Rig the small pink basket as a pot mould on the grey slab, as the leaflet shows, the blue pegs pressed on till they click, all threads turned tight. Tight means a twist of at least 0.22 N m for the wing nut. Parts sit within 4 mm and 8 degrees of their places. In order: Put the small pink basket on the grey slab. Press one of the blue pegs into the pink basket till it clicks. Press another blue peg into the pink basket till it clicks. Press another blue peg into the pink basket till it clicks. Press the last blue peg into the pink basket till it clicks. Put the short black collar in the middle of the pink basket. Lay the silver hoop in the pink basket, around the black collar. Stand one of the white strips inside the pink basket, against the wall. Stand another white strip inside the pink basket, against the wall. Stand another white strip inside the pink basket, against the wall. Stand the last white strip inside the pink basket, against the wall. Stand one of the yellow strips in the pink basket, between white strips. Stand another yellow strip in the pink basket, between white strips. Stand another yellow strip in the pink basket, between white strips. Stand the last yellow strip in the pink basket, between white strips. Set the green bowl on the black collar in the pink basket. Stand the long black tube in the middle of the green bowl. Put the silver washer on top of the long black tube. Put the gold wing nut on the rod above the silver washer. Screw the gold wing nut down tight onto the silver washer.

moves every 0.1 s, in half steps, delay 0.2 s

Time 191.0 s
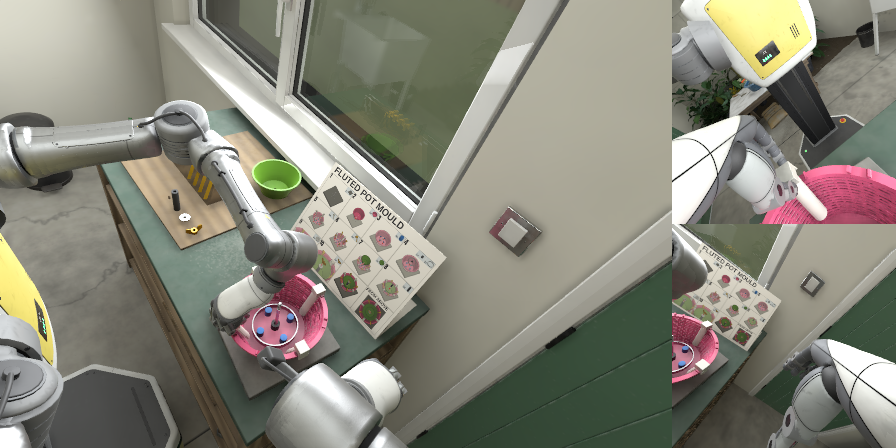C544 R530634293500600500579500561104t509490633i525612635m506613635r489613631e462587205 L479680345500600500584500555010t516467634i516431635m507451567r489453560e440613413

L496502501t502465485
L493508504499500501500t502465485
L494514505t502465485
L497518503t502465485
L499516501t502465485
L499512501t502465485
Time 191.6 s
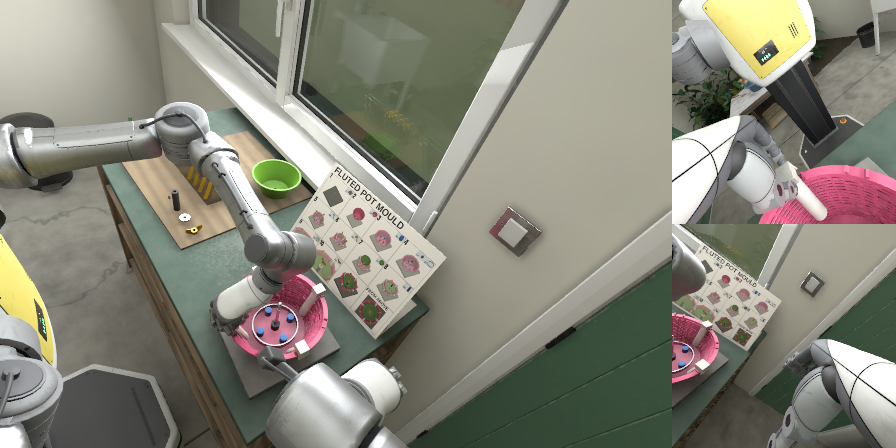C544 R530634293500600500579500561104t509490633i525612635m506613635r489613631e462587205 L479682346500600499584501555010t516467634i516431635m507451567r489453560e440614413

L499508501t502465485
Lt502465485
Lt502465485
Lt502465485
Lt502465485
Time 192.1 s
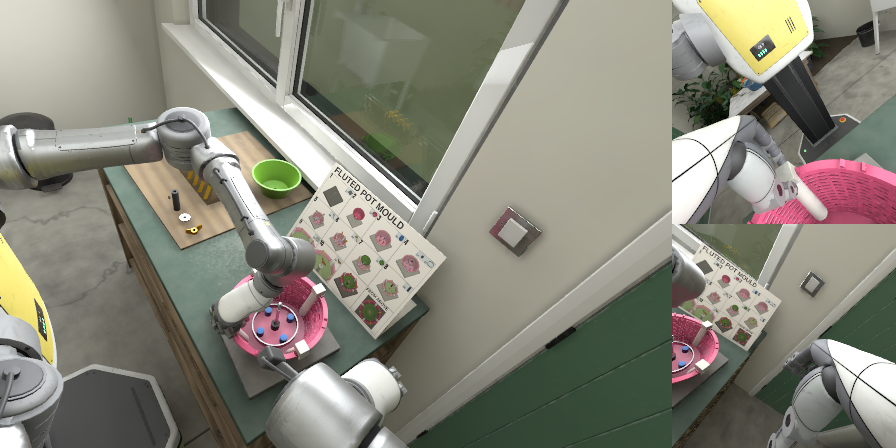C544 R530634293500600500579500561104t509490633i525612635m506613635r489613631e462587205 L479686346500600499584501555010t516467634i516431635m507451567r489453560e440617413

Lt502465485
Lt502465485
L496498501t502465485
L494498503t502465485
Lt502465485
Lt502465485
Lt502465485
Lt501473490i505528489
Lt500491497i502510497
Lt500501500i500499500
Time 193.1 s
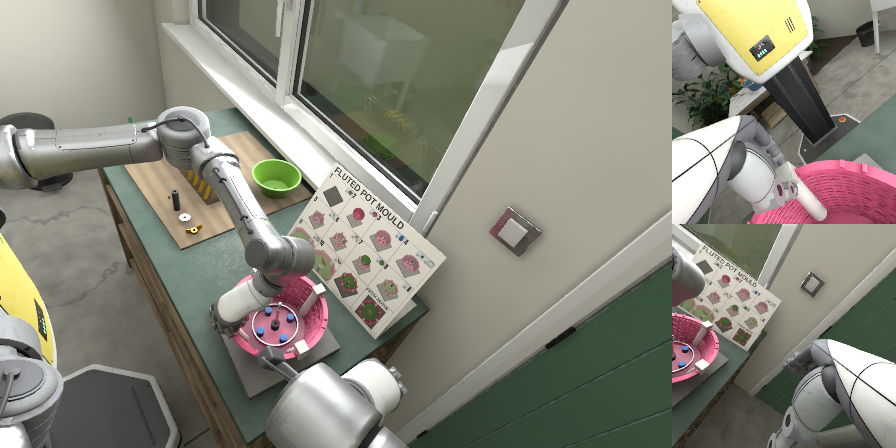C544 R530634293500600500579500561104t509490633i525612635m506613635r489613631e462587205 L479686346500600499584501555010t516467634i516431635m507451567r489453560e440616414

hold
Li500499500
Lt500500499
Lt500502500i500498500
Lt499506500i500495500m500501504r500501503
Li500495500m500502507r500503506
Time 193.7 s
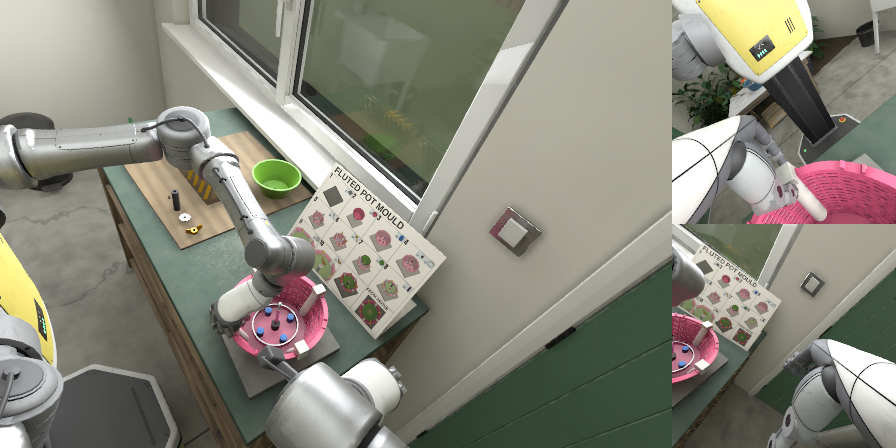C544 R530634293500600500579500561104t509490633i525612635m506613635r489613631e462587205 L479686347500600499584501555014t515470634i516428635m507451567r489453560e440616414

Lt500503500i500497500m499501509r500503507
L497496500i500501500m499500507r500502507
L497480500m500500505e502484493
L499456501r500500503
L496428507m500500502r500500502
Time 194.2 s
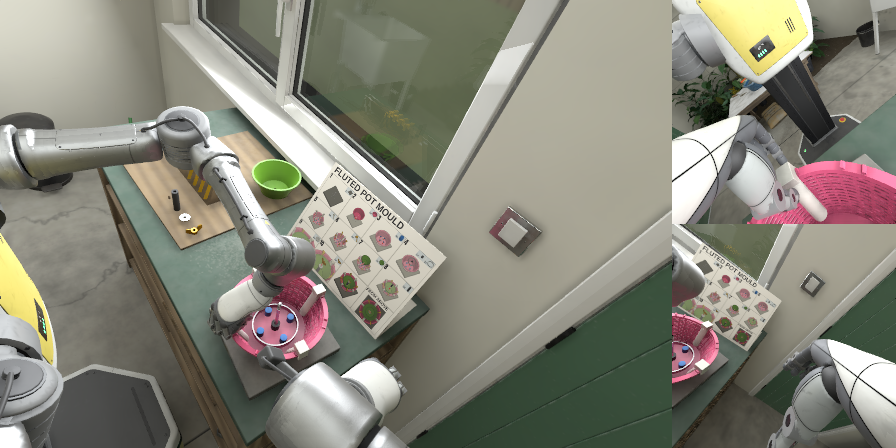C544 R530634293500600500579500561104t509490633i525612635m506613635r489613631e462587205 L479685347499600499584501555020t514475634i516424635m507453577r489457569e440616414

L491414520e484452512
L480442552500498500500t500495499i500505499m499500500r500500499
L471480585500496500500t500500501i500501500m500500501r500500501
L464502608499496501500t500496500i500504500m500499500r500500499e452502581
L463508615500496503500t500503501i500497501m500500501r500500501e447502578
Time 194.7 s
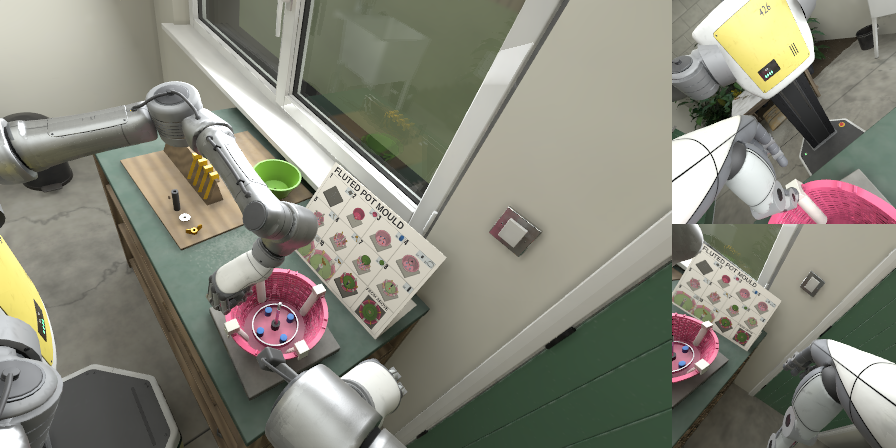C544 R530634292500600500579500561104t509490633i525612635m506613635r489613631e462587205 L477669354501600499583500555016t515473633i516427635m506453579r489457570e436606418

L463510615501496501500e446508573
L461512613m500500501e441508569
L461510613501498501500e439506563
L463510615501496501500e439506558
L464512616501496501500e438510553
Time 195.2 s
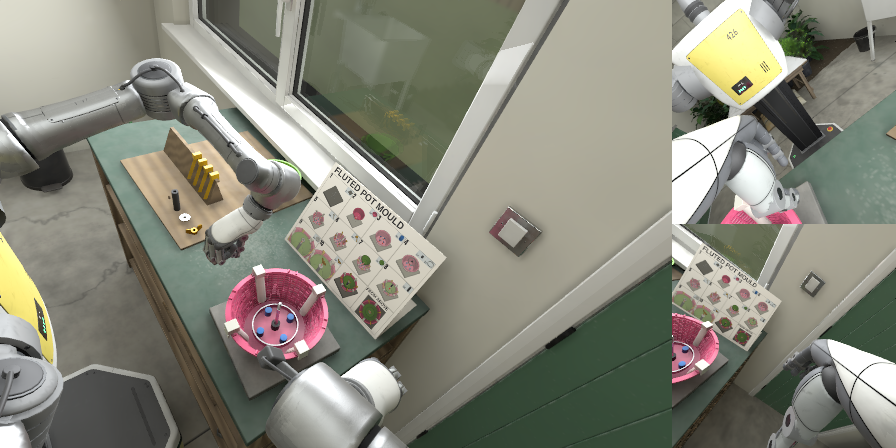C544 R530634293500600500579500561104t509490633i525612635m506613635r489613631e462587205 L467672385501600499581500558020t514475634i517424636m507453580r489457571e420607441

L463512618501496501500e441512548
L463510615i500499500e441510542
L463510615503498500500e444510537
L463512615503496500500e445510532
L463512615e451510527
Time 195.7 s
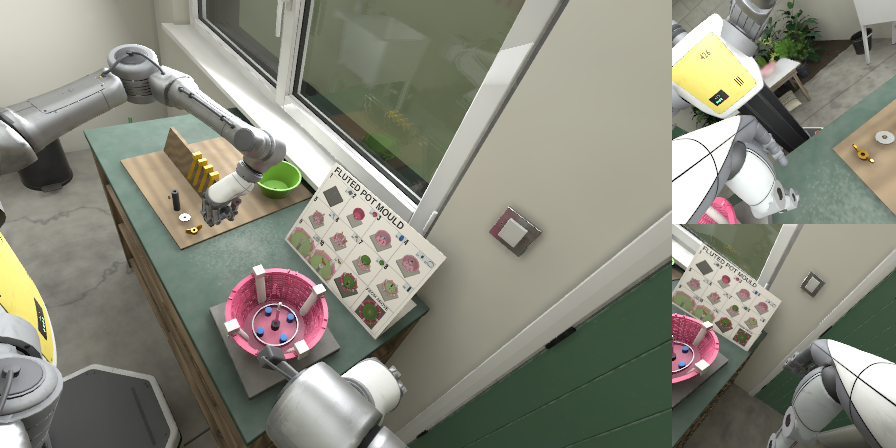C544 R530634293500600500579500561104t509490633i525612635m506613635r489613631e462587205 L458675417500600499579501561020t514475634i517424636m507453580r489457571e402608456

L461510616501498501500t500501500e455512523
L461510616501496501500e458514520
L464510614e466514516
L466512607503498500500e474508511
L468510594503498500500i499499500e487492504
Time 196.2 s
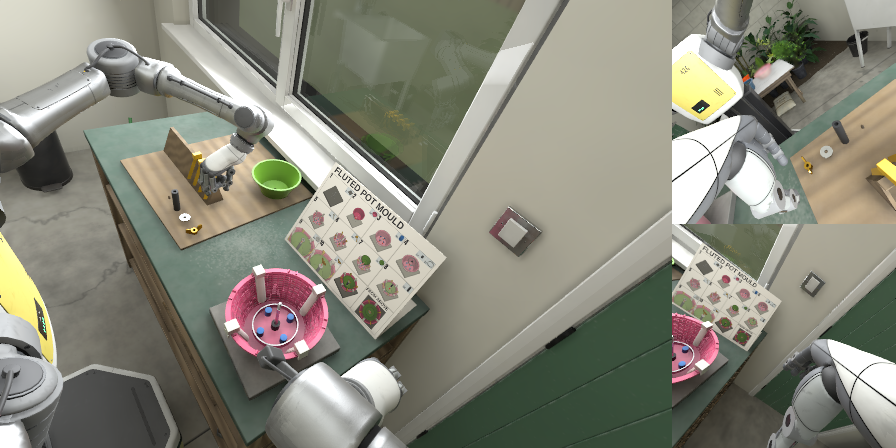C544 R530634293500600500579500561104t509490633i525612635m506613635r489613631e462587205 L448678448500600499577501564021t514476634i517423636m507453580r489457571e387611463

L472508581503498500500e493492501
L478504567503498500500e499502501
L483504552e500506500
L488504534
L491502520
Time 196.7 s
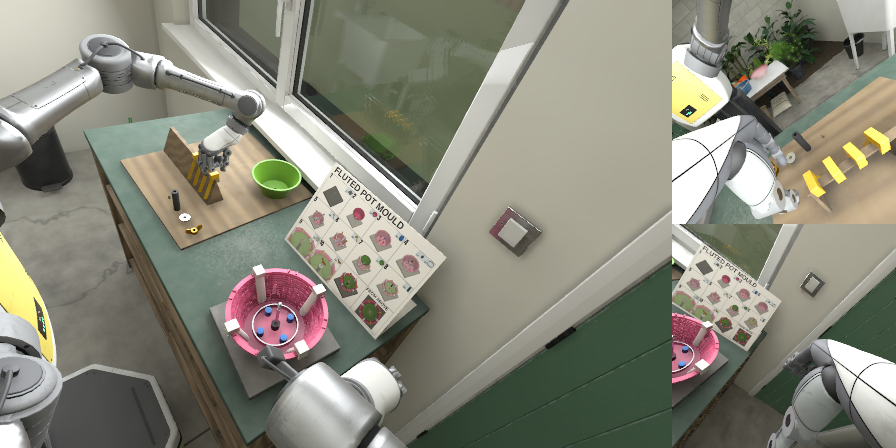C544 R530634293500600500579500561104t509490633i525612635m506613635r489613631e462587205 L441680471500600499576500565022t514476634i516422636m507453580r489457571e382611465

L494500508
hold
hold
L497512500500498500500
L497526500t500499500i500501500
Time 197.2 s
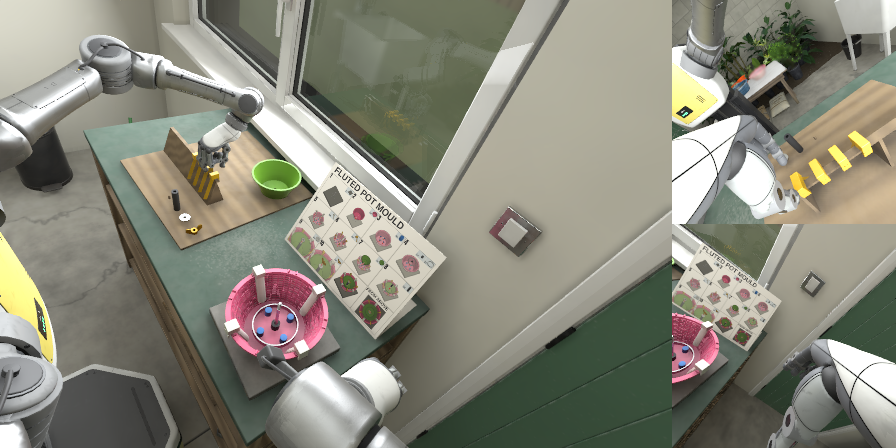C544 R530634293500600500579500561104t509490633i525612635m506613635r489613631e462587205 L440680475500600500576500565022t514476634i516422636m507453580r489457571e381612466

L497532500
L499530499i500502500
L499522499
L497514500
L497506500
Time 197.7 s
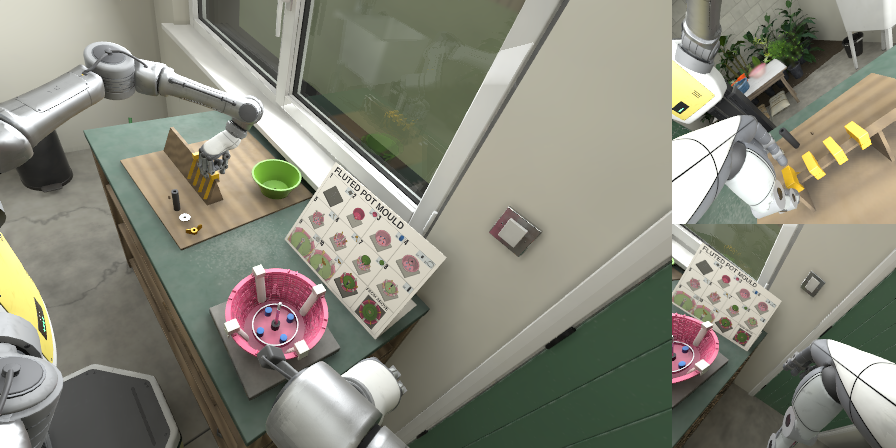C544 R530634293500600500579500561104t509490633i525612635m506613635r489613631e462587205 L440687474500600499575501566020t514475634i516424636m507453580r489457571e382615466

hold
hold
Lt501496500i500505500
Lt501495500i500507500
Lt501495500i500507500
Lt501495500i501507500
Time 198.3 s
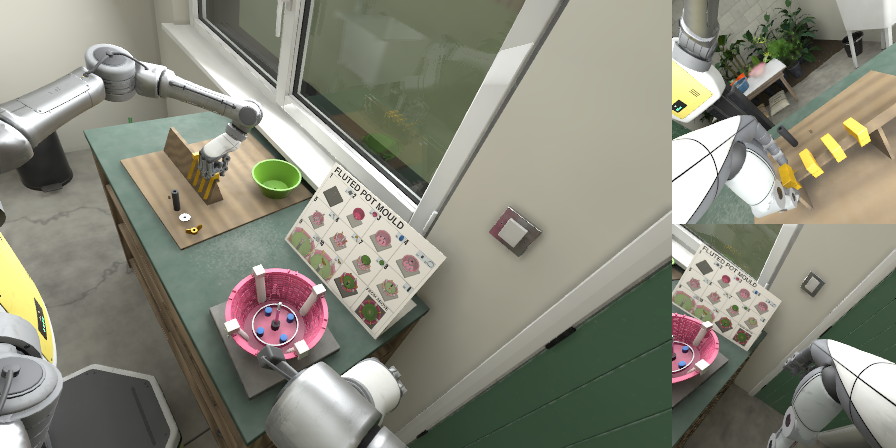C544 R530634293500600500579500561104t509490633i525612635m506613635r489613631e462587205 L440689474500600500575500566017t515473634i516426636m507453580r489457571e382617466

Lt500499500i500504499
Lt501485496i502516495m500500498r500500498
Lt503471490i505529488m500500496r500500497
Lt504462483i507536482r500500497
Lt504463484m500500497r500500497
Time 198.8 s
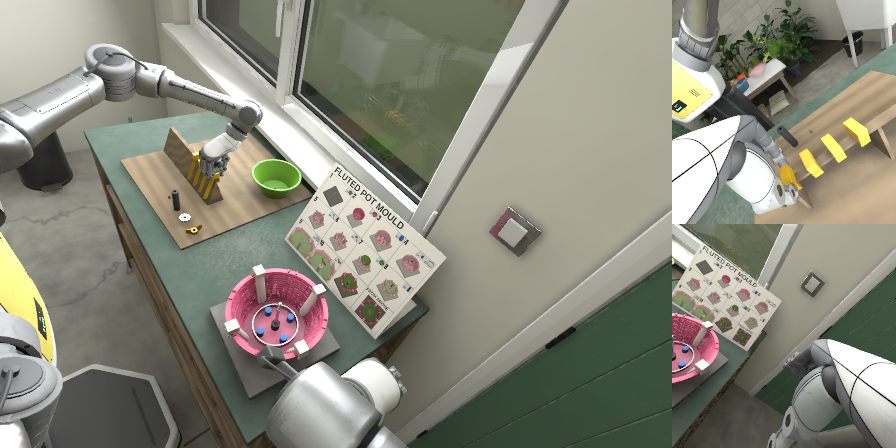C544 R530634293500600500579500561104t509490633i525612635m506613635r489613631e462587205 L440689474500600500575500566011t515470634i516432636m507453579r489457570e382617466

Lt504462484i507537482m500500497r500500497
Lt504463484m500500497r500500497
Lt504463484m500500497r500500497
Lt504463484m500500497r500499497
L497488500t504463484m500500497r500499497
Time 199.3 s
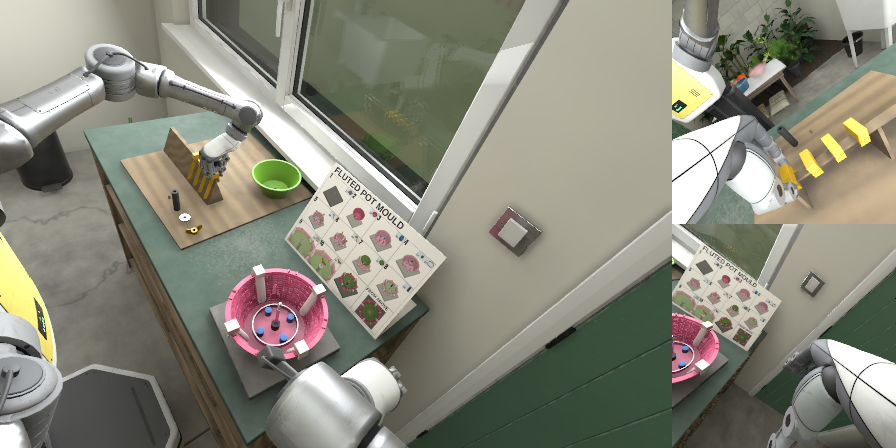C544 R530634293500600500579500561104t509490633i525612635m506613635r489613631e462587205 L440689474500600500575500566010t515469634i517432636m507453574r489457565e382617466

L497468500t504463484m500500497r500499497
L499440496501498501500t504463484m500500497r500499498e503468494
L505412490501494501500t504463484m500499497e503450489
L521414469500490500500t504463484r500498499e519442482
L546446440500484500500t504463484e537456476
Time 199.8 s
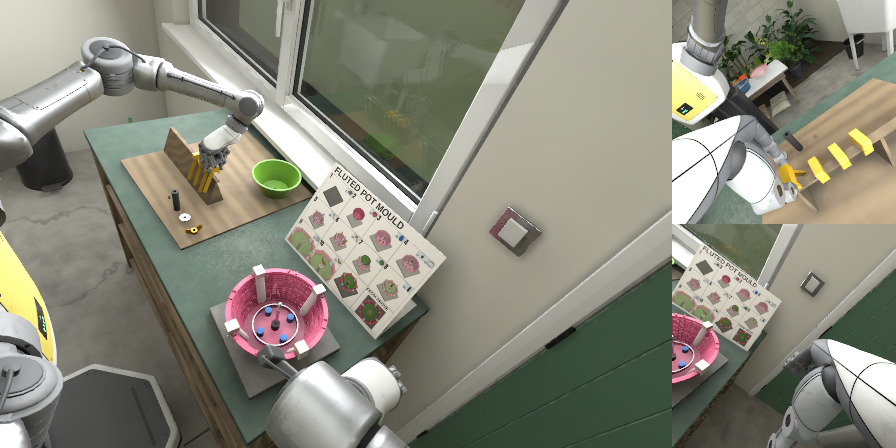C544 R530634293500600500579500561104t509490633i525612635m506613635r489613631e462587205 L440679474499600500574500567010t515468634i517432636m507453569r489455561e382613466

L565470420500482500500t505463484e550478475
L572480410500482500500t505463484e556492475
L572482407499484499500t505463484e559492472
L572480404499484499500t505463484
L572480404499482499500t505463484
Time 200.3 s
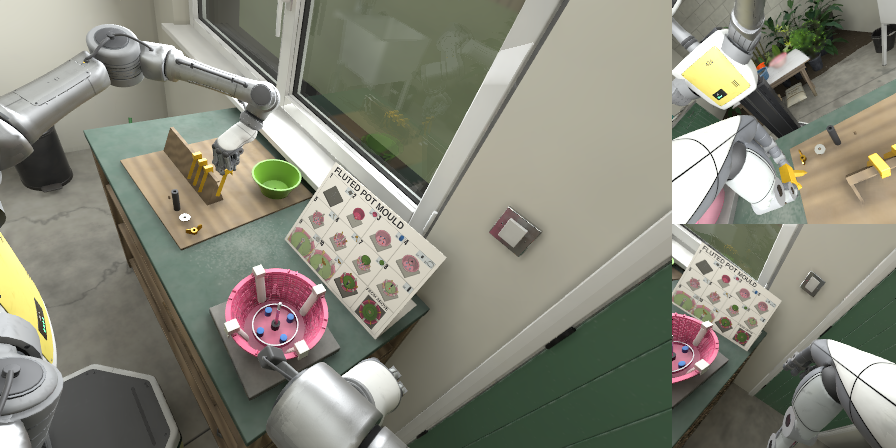C544 R530634293500600500579500561104t509490633i525612635m506613635r489613631e462587205 L456668455499600501564500577010t515468634i517432636m507452568r489453560e391602460

L573480406499482499500t505463484
L573480406499482499500t505463484
L573482406499482499500t505463484e562498452
L572482404499482499500t505463484e562494447
L572480404499482499500t505463484e565496441
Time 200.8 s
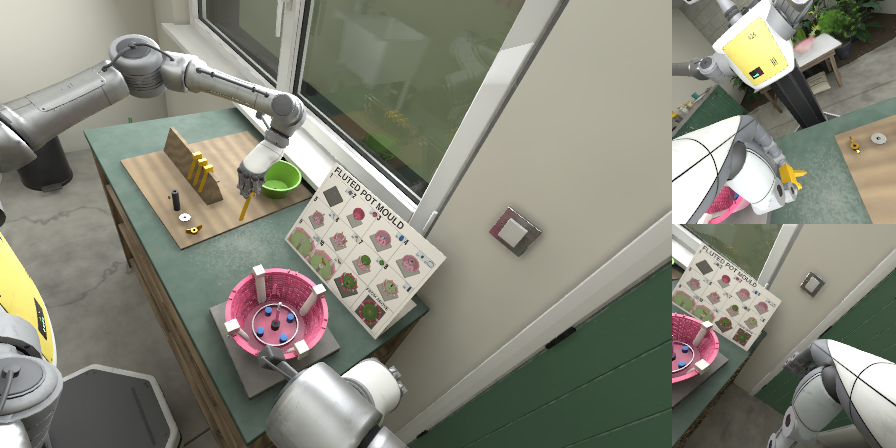C544 R530634293500600500579500561104t509490633i525612635m506613635r489613631e462587205 L476662429499600501550500586010t515468634i517432636m507452568r489453560e406601451

L573480406499482496500t505463484e563498438
L572482407499482496500t505463484e563508438
L571484409499482499500t505463484e561514431
L570486411500482497500t505463484e560520430
L557508424500482497500t505463484e548532446
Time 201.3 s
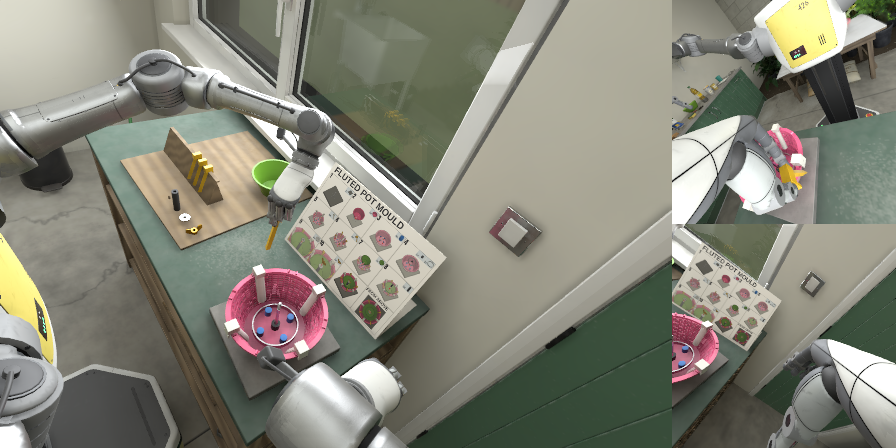C544 R530634293500600500579500561104t509490633i525612635m506613635r489613631e462587205 L497657404499600501535500594010t515468634i517432636m507452568r489453560e423600435

L538546447500482497500t505463484
L521572472500486497500t505463484
L505580490t505463484
L497574500497498497500t505463484e507542504
L497562500t505463484
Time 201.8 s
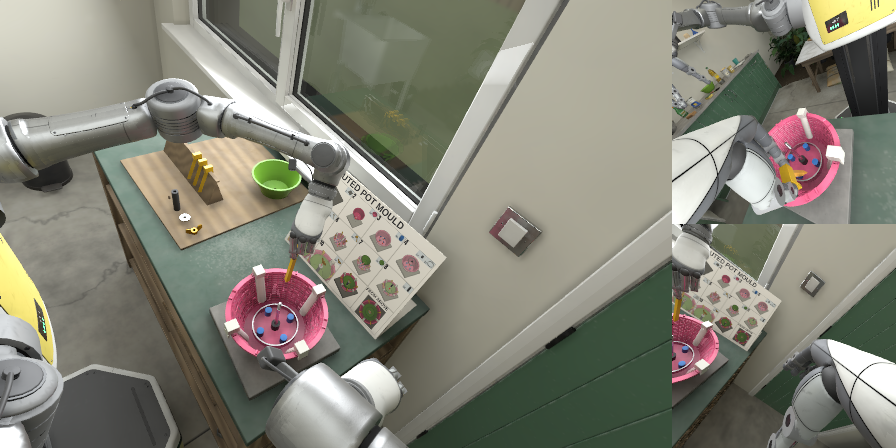C544 R530634293500600500579500561104t509490633i525612635m506613635r489613631e462587205 L509667389498600501522499598010t515468634i517432636m507452568r489453560e434607423

L497544500t505463484
L496528498t505463484
L496514501t505463484
L496504501t505463484
Lt505463484
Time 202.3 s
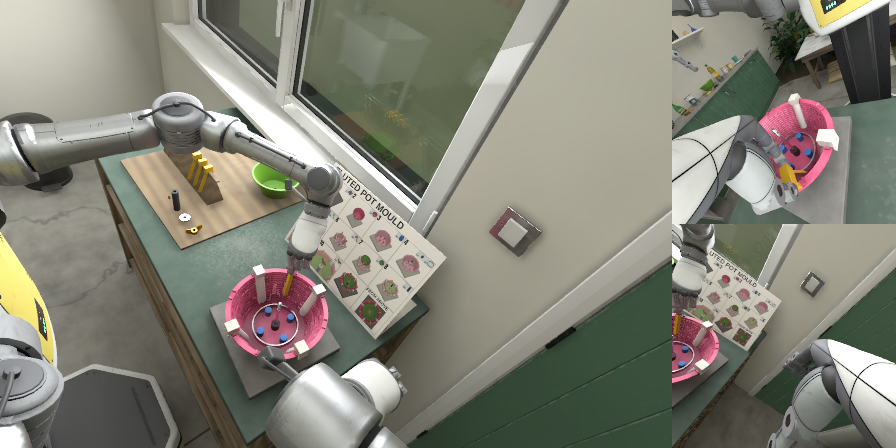C544 R530634293500600500579500561104t509490633i525612635m506613635r489613631e462587205 L509680388499600500521500598010t515468634i517432636m507452568r489453560e434615425

Lt505463484
Lt505463484
L497502503500498497500t506463484
L497508506499494496500t506463484
L497514506497494497500t506463484
L496516501t506463484
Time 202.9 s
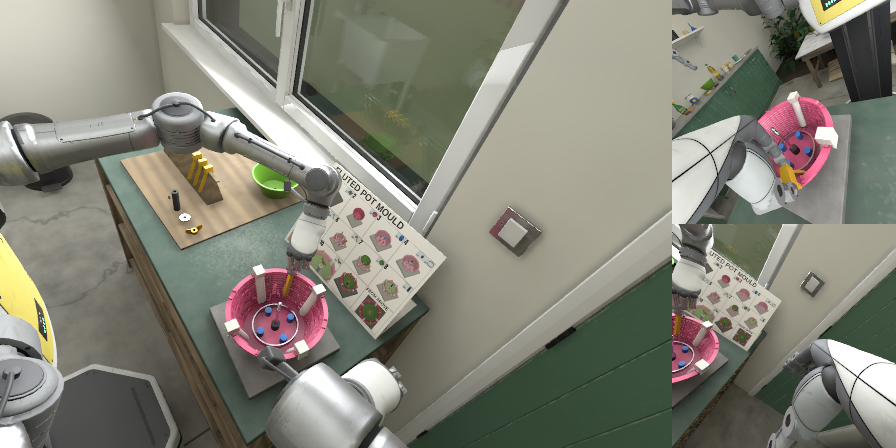C544 R530634293500600500579500561104t509490633i525612635m506613635r489613631e462587205 L509681389501600500520500598010t515468634i517432636m507452568r489453560e434616426

L497516497t506463484
L497512497t506463484
L496508498t506463484
Lt506463484
Lt506463484
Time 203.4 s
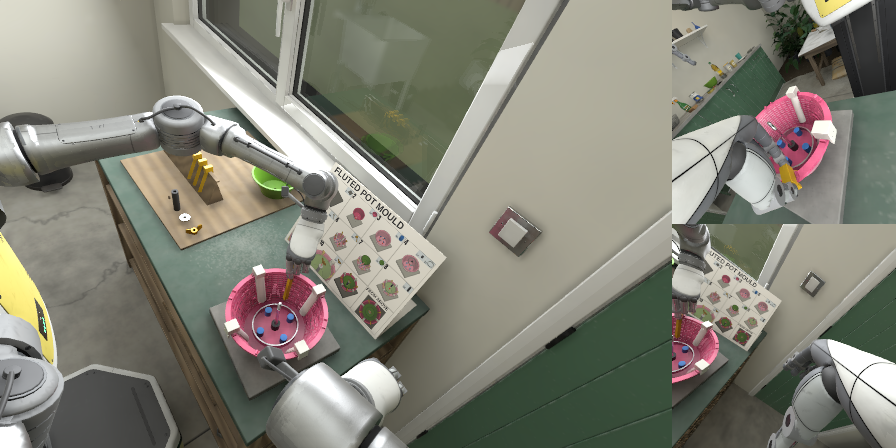C544 R530634293500600500579500561104t509490633i525612635m506613635r489613631e462587205 L509685389501600499518501598010t515468634i517432636m507452568r489453560e433619427

Lt506463484
L497498500t506463484
Lt503480494i503520493
Lt500499500i500501500
Lt500501500i500499500
hold
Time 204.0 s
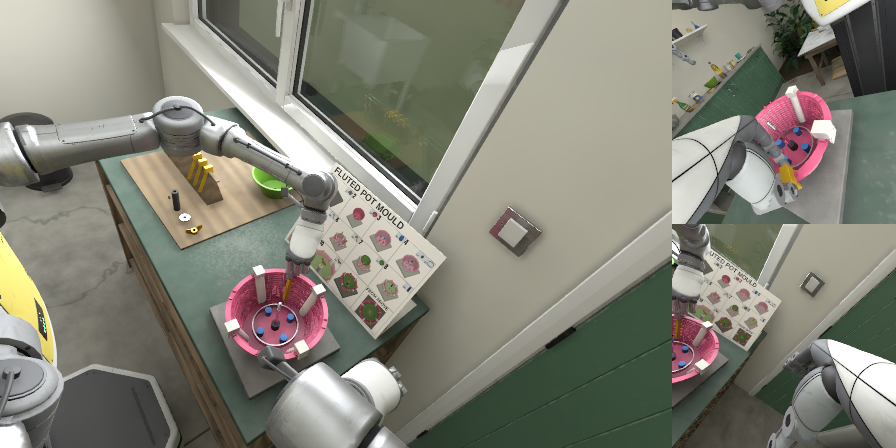C544 R530634293500600500579500561104t509490633i525612635m506613635r489613631e462587205 L509686389501600499518501598011t515469634i518432636m507452568r489453560e433619427

Lt500500499i500500499
Lt500501500i500500499
Lt500504500i500496500m500500501
Lt499505500i499493500m500501506r500502505
Lt499503500i499495500r500503507
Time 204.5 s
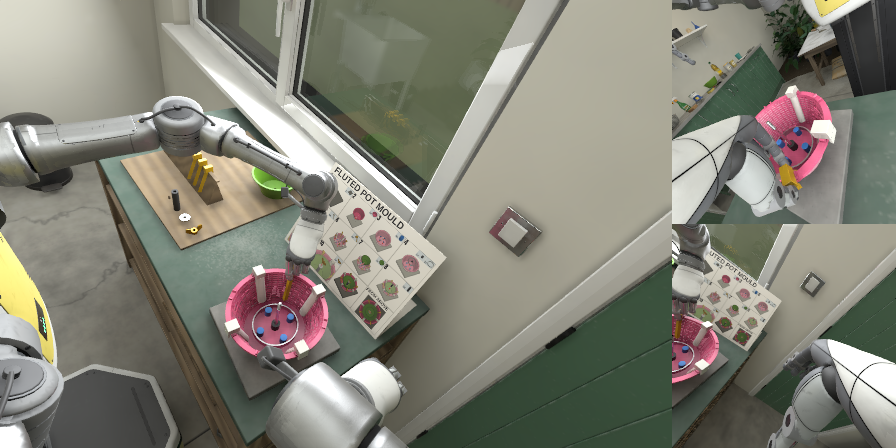C544 R530634293500600500579500561104t509490633i525612635m506613635r489613631e462587205 L509686389501600499518501598015t515472634i517429635m507452568r489453560e433619427

Lt500501500i499498500m500500507r500503507
L497488500t500499500m500500506r500501506e503492492
L497470500i500501500m500500505e503482492
L494442503500502500500t500499500e502472493
L488414508500506503500m500500502r500500501e500458489
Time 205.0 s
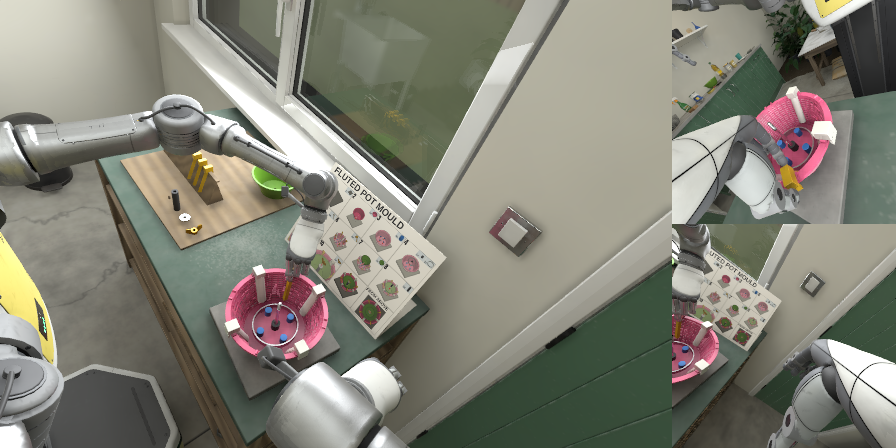C544 R530634293500600500579500561104t509490633i525612635m506613635r489613631e462587205 L509684389501600499518501598020t514475634i516424636m507453577r489457569e433618427

L475422529501510504500
L453462555503514506500
L436496577501518507500
L427508588501518510500e466508546
L422512593503518509500t500501500i500499500e463500546
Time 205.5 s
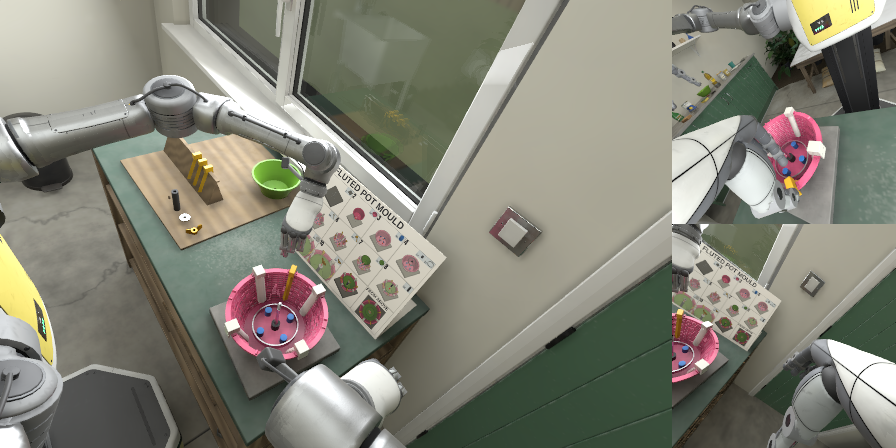C544 R530634293500600500579500561104t509490633i525612635m506613635r489613631e462587205 L502669397499600500527500596019t514474634i516424636m507453580r489456571e429609430

L422512593503520509500e461502543
L421512591504520510500e463508540
L422512593505518509500e458508540
L422512593504518507500e456506538
L422514593504520507500e458506534
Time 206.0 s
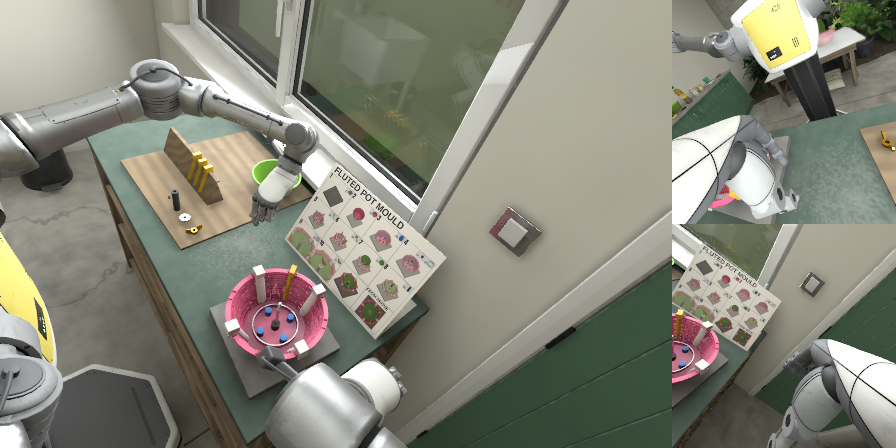C544 R530634293500600500579500561104t509490633i525612635m506613635r489613631e462587205 L482672422492600504543500590021t514475634i517423636m507453580r489456571e417610444

L422514593505520509500e461510531
L422512593505518509500e460510530
L421512591505518509500e460506527
L420512593505520509500e460502524
L422512590507520507500t500501500i500499500e464486517
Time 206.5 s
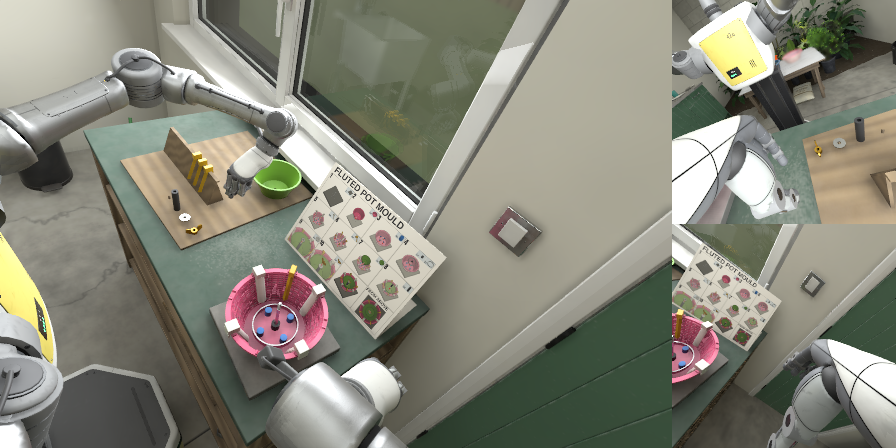C544 R530634293500600500579500561104t509490633i525612635m506613635r489613631e462587205 L462676448488599509558500581021t514475634i517423636m507453580r489456571e403610455

L425512587507518507500e471476511
L433510580505516506500e477474505
L440508570505514506500e482480504
L449506559505512506500e484490504
L459506547506510503500e487500507
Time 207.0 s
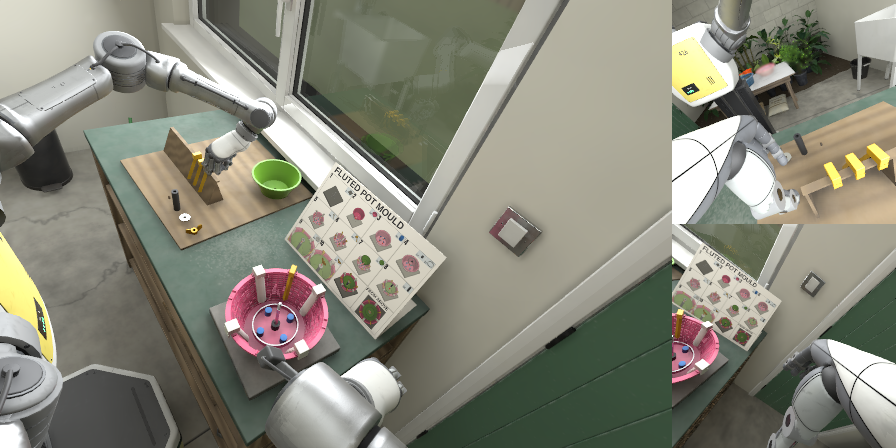C544 R530634293500600500579500561104t509490633i525612635m506613635r489613631e462587205 L442679471484598515571500571022t514476634i517422636m507453580r489456571e392606460

L471506533504508502500e489504505
L480504519e494502503
L488502511501502501500
L494498505
hold
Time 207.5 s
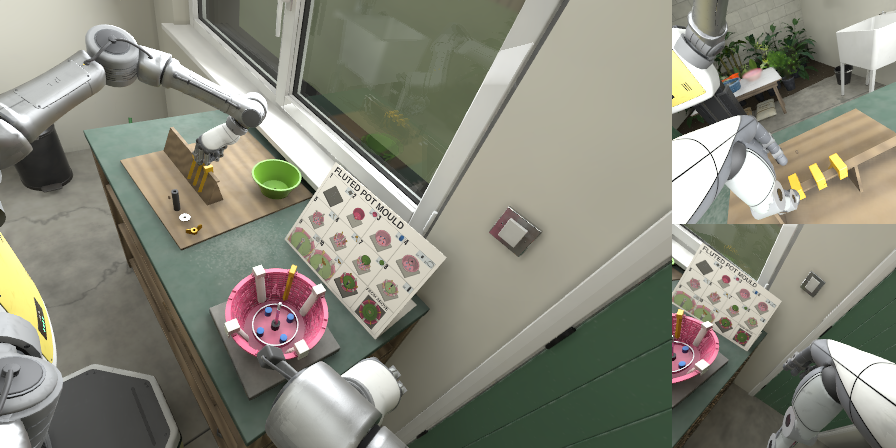C544 R530634293500600500579500561104t509490633i525612635m506613635r489613631e462587205 L434680481483597519575500566022t514476634i517422636m507453580r489456571e387604462

hold
hold
L496512498
L496526498t500499500i500501500
L496534498
L497532500
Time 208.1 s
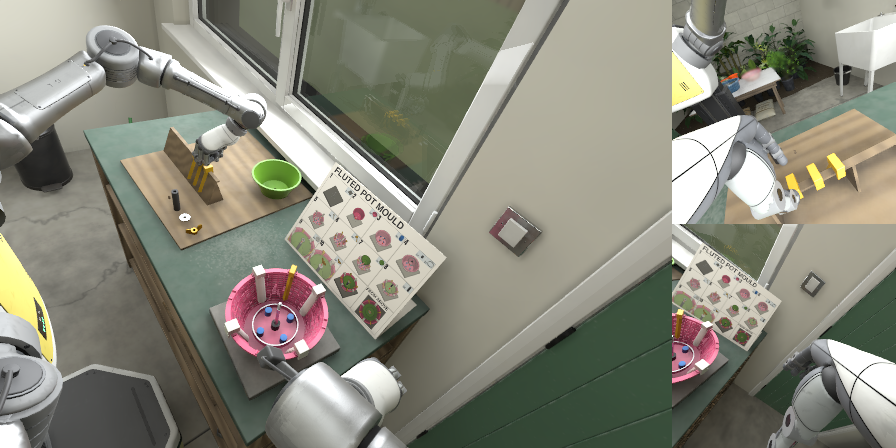C544 R530634293500600500579500561104t509490633i525612635m506613635r489613631e462587205 L434682481483597520575500566022t514476634i517422636m507453580r489456571e387605462

L497524500t500499500i499501500
L497514500
L496506498i500501500
hold
L497498500
